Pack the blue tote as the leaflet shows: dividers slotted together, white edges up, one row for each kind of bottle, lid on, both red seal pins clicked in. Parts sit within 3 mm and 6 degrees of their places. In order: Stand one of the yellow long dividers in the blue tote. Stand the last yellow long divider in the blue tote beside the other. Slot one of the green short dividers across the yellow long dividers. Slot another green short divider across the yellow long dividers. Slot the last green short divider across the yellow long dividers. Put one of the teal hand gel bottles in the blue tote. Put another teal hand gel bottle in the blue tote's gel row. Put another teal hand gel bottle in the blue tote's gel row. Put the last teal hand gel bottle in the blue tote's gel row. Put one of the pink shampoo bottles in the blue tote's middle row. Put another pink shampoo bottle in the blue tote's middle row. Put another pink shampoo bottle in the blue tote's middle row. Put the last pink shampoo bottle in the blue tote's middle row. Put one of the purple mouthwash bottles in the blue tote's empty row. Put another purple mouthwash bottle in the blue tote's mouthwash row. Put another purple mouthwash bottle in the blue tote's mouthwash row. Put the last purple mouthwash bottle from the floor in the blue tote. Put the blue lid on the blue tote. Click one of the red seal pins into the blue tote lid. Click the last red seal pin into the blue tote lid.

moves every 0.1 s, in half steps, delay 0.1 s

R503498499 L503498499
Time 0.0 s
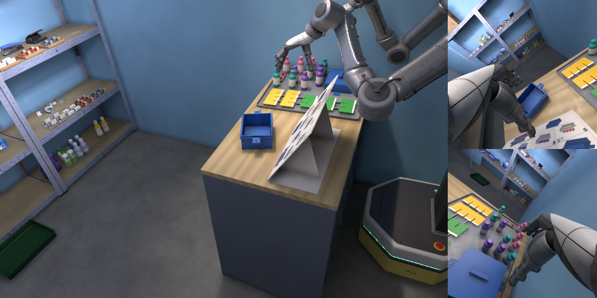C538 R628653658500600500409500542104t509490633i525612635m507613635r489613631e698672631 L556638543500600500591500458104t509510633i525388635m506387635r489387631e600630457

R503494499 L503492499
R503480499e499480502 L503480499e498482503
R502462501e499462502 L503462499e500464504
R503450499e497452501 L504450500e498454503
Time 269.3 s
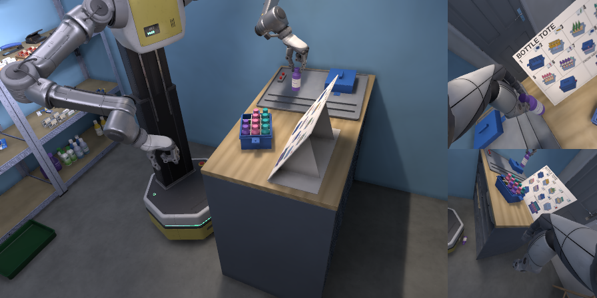C538 R430679463500600500593500536031t513518634i516583635m507547580r489544571e331598480 L559657574501600500417501556007t516464634i518432635m507451568r489454560e550585675

L407502445499514502500t502476491e512544440
L403506449500514500500t502476491e508548433
L401508452500514500500t502476491e504552429
L400512457502514501500t502476491e501554429
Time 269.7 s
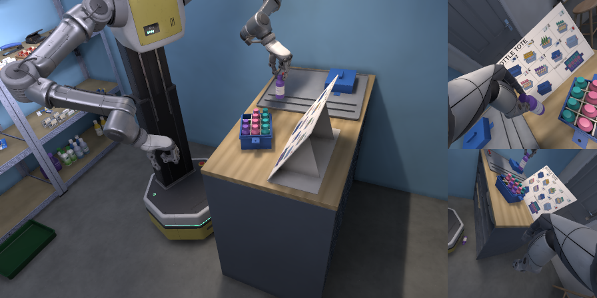C538 R430679463500600500593500536031t513518634i516583635m507547580r489544571e331598480 L538658562501600500423501564007t516464634i518432635m507451568r489454560e551596662

L400514461501514503500t502476491e496552426
L399514463499512502500t502476491e490556425
L400516466500512500500t502476491e485558422
L405518469500512500500t502476491e481556425
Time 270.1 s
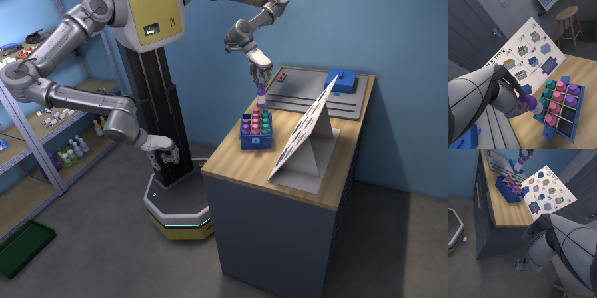C538 R430679463500600500593500536031t513518634i516583635m507547580r489544571e331597480 L517662554500600500430500571007t516464634i518432635m507451568r489454560e549608646

L424524475500512500500t502476491e479546440
L445532483500510500500t502476491e481538461
L470538492499508502500t502476491e486528485
L490536501499506502500t503476491e492518502
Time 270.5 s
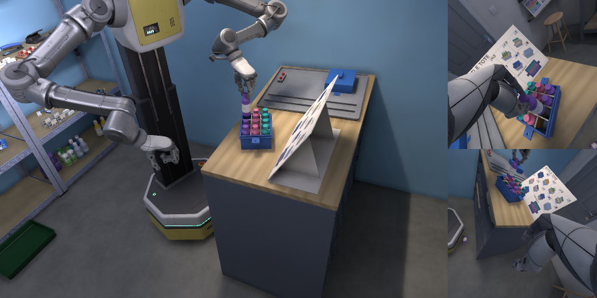C538 R430679463500600500593500536031t513518634i516583635m507547580r489544571e331598480 L504669549500600500435500576007t516464634i518432635m507451568r489454560e545617637

L500522504t503476491e496508507
Lt503476491
Lt503476491
Lt503476491
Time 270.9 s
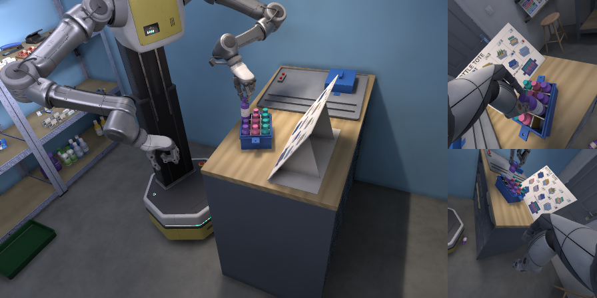C538 R430679463500600500593500536031t513518634i516583635m507547580r489544571e331597480 L504672549500600500436500577007t516464634i518432635m507451568r489454560e545618638

L501498503t503476491
Lt503476491
L501498505t503476491
L503498506t503476491
Lt503476491
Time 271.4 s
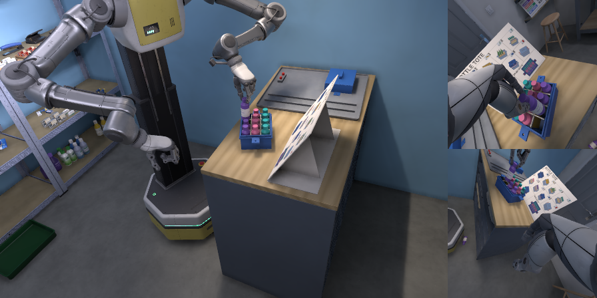C538 R430679463500600500593500536031t513518634i516583635m507547580r489544571e331597480 L504672549500600500436500577007t516464634i518432635m507451568r489454560e545618638

Lt503476491
Lt503476491
Lt503476491
L500502504t503476491
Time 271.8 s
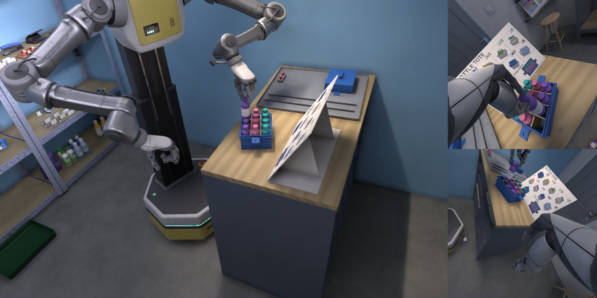C538 R430679463500600500593500536031t513518634i516583635m507547580r489544571e331597480 L504672550500600500436500577007t516464634i518432635m507451568r489454560e545618639

L499508506498500499500t503476491
L499512506497500498500t503476491
L497514505497500498500t503476491
L498514503t503476491
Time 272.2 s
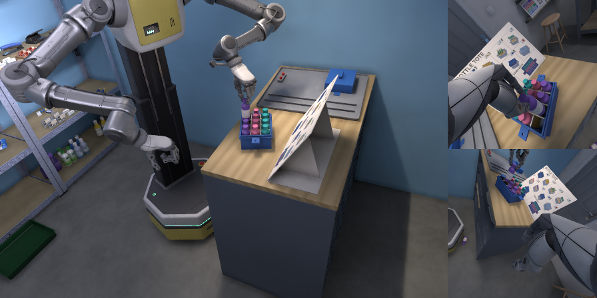C538 R430679463500600500593500536031t513518634i516583635m507547580r489544571e331597480 L504674550501600499436502577007t516464634i518432635m507451568r489454560e544620640

L501512503498500499500t503476491
L501512503t503476491
L501512503t503476491
L498510503t503476491
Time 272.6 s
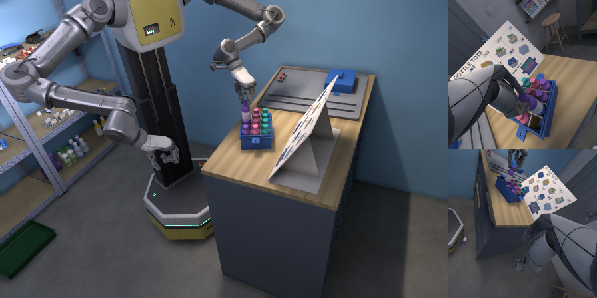C538 R430679463500600500593500536031t513518634i516583635m507547580r489544571e331597480 L504678550501600498436502577007t516464634i518432635m507451568r489454560e543621641

L498506503t503476491
Lt503476491
Lt503476491
Lt503476491
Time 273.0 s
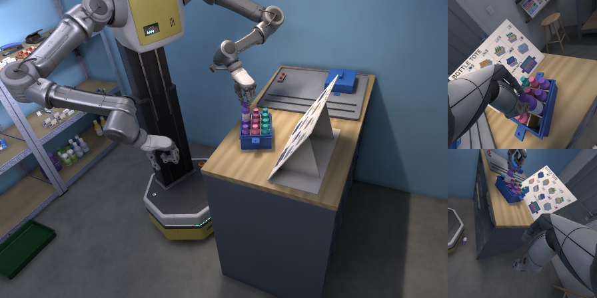C538 R430679463500600500593500536031t513518634i516583635m507547580r489544571e331597480 L504679550501600498436502577007t516464634i518432635m507451568r489454560e543622641

Lt503476491
Lt503476491
L501512503t503476491
L499534502t503476491e494510499
L499548502499500497500e489518498
L498552503e486522501
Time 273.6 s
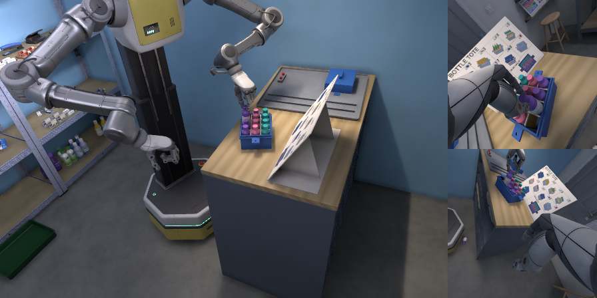C538 R430679463500600500593500536031t513518634i516583635m507547580r489544571e331597480 L504685550502600498436503577007t516464634i518432635m507451568r489454560e541624641

L498546503
L498536503
L499522502
L501510503t503479492i503523491
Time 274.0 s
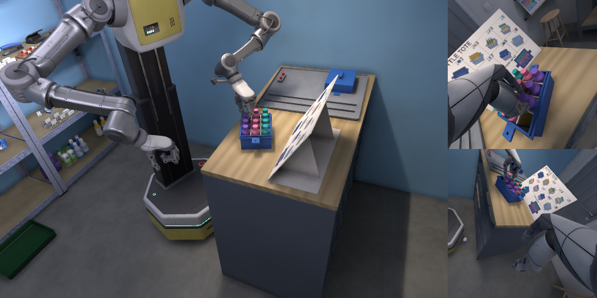C538 R430679463500600500593500536031t513518634i516583635m507547580r489544571e331597480 L504693550502600498436503577007t516464634i518432635m507451568r489454560e539628642

Lt501490497i501511497
L501496503t500501500i501500500
Li500499500
Li500499500
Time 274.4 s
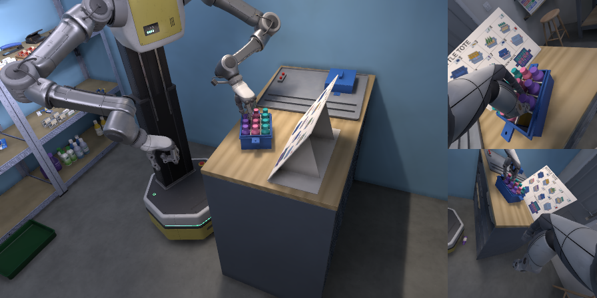C538 R430679463500600500593500536031t513518634i516583635m507547580r489544571e331597480 L504693550502600498436503577010t516467634i518430636m507451568r489454560e538628642

Lt500500499
Lt500501500i500499500
Lt499504500i500496500
hold
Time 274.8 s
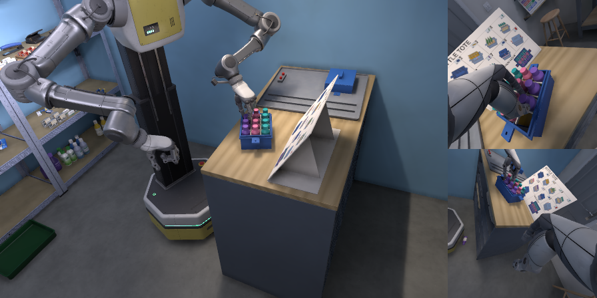C538 R430679463500600500593500536031t513518634i516583635m507547580r489544571e331597480 L504693550502600498436503577012t516468634i517428636m507451568r489454560e538628642

Lt499504500i500498500m500501503r500501502
L499484502m500502507r500501506
L499466502i499501500m500502508r500502508
L500450504i499500500m500501508r500502507e517476491
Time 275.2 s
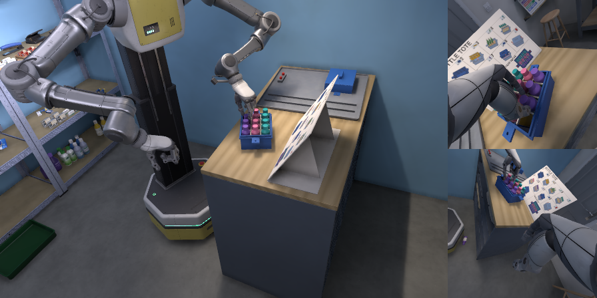C538 R430679463500600500593500536031t513518634i516583635m507547580r489544571e331597480 L504690550502600498436503577016t515472634i517426636m507453574r489455565e539627642

L500444504m500500503r500501505
L499448502m500500502
L499460502m500500502r500500502
L501474503
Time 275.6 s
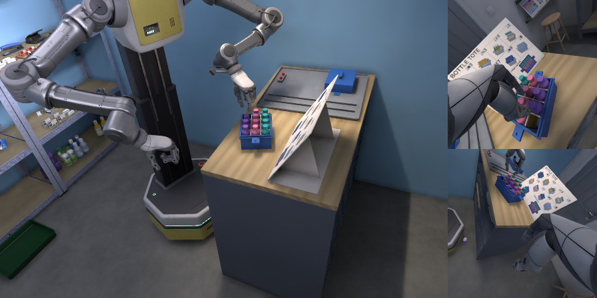C538 R430679463500600500593500536031t513518634i516583635m507547580r489544571e331598480 L504680550502600498436503577016t515472634i517426636m507454578r489456570e542623640

Lm500499502
hold
Lm500499501
hold
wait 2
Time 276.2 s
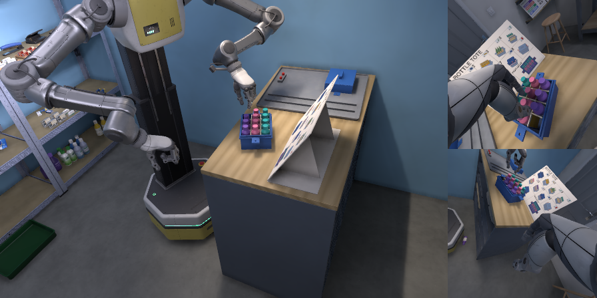C538 R430679463500600500593500536031t513518634i516583635m507547580r489544571e331598480 L504678550502600498436503577017t515472634i517426636m507453580r489457571e542622640

L497498501
hold
hold
hold
B497497498
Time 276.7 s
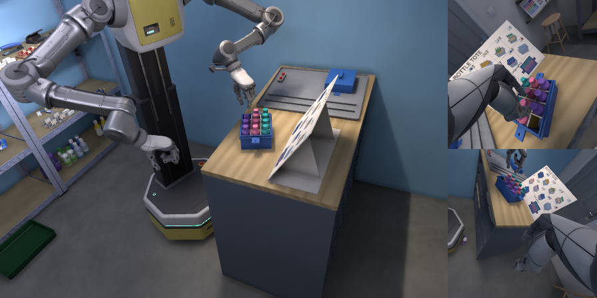C538 R430679463500600500593500536031t513518634i516583635m507547580r489544571e331598480 L504678550502600498436503577017t515472634i517426636m507453580r489457571e542622640

L500500504 B490492495
B482485492
B473479488
B465473484
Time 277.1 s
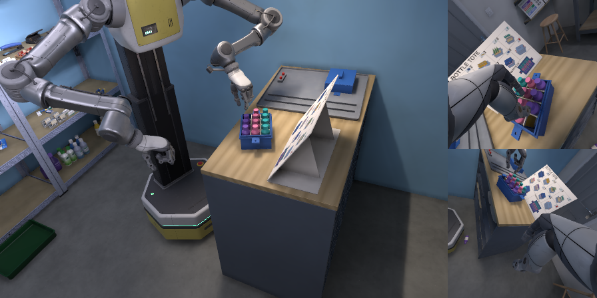C538 R422679464499600500594501535031t513518634i516583635m507547580r489544571e319597484 L497679549502600498438503578017t515472634i517426636m507453580r489457571e534622639

B459467480
B454463478
B450461477
B448460476
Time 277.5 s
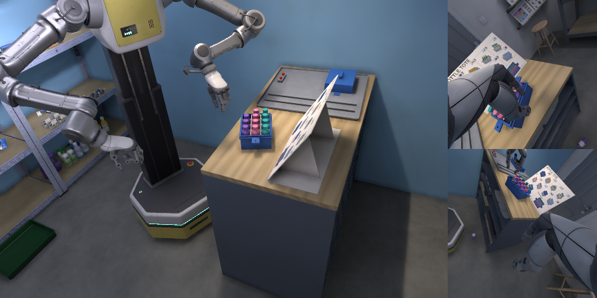C538 R388679467500600500596500529031t513518634i516583635m507547580r489544571e286597494 L468678548502600498442503582017t515472634i517426636m507453580r489457571e510622635

L501498503 B448459476
B449460476
B451462477
B456465479
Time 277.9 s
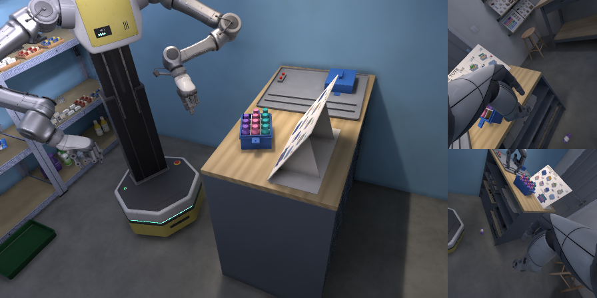C538 R349679474500600500598500522031t513518634i516583635m507547580r489544571e250598508 L435678549502600497448503586017t515472634i517426636m507453580r489457571e484622632

B462469482
B469475485
B476481489
B485488493
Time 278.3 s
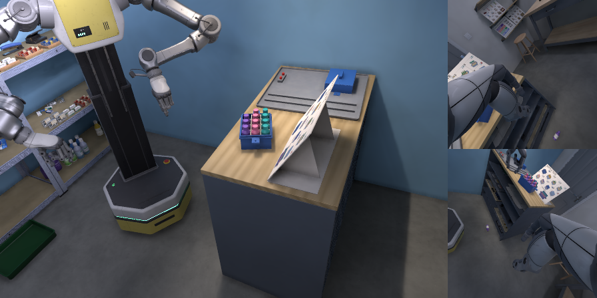C538 R322679481500600500599500517031t513518634i516583635m507547580r489544571e228598518 L412678551502600497453503588017t515472634i517426636m507453580r489457571e467622632

B494495497
hold
hold
R501500503
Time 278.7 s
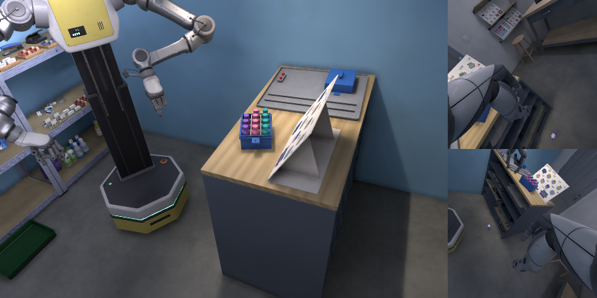C538 R319679482500600500599500516031t513518634i516583635m507547580r489544571e226598519 L409679552502600497454503588017t515472634i517426636m507453580r489457571e465622632

R494502506 L494502506
R494508506e501514498 L494510506e499514497
R498516503e504524498 L498518503e500522496
R502524501e504532498 L502524501e502526497
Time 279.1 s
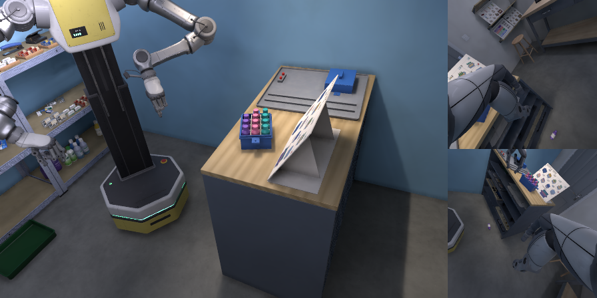C538 R318681482500600500599500516031t513518634i516583635m507547580r489544571e225600520 L408681552502600497454503589017t515472634i517426636m507453580r489457571e465625632

R504530500e504534498 L503530499e501530498
R502538504e504542498 L502538501e500538500
R500540504e503546499 L500542504e500542500
R498546503e504550500 L500546504e498544499
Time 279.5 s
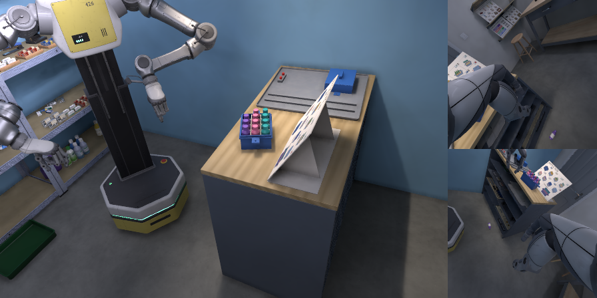C538 R319689482500600500599500516031t513518634i516583635m507547580r489544571e225608520 L409688552502600497454503589017t515472634i517426636m507453580r489457571e465633632

R499550502e505550499 L501550503e497546501
R501546503e505548499 L501548503e498546499
R501542503e504546498 L501544503e499544497
R501542503e503546499 L501542503e499544497
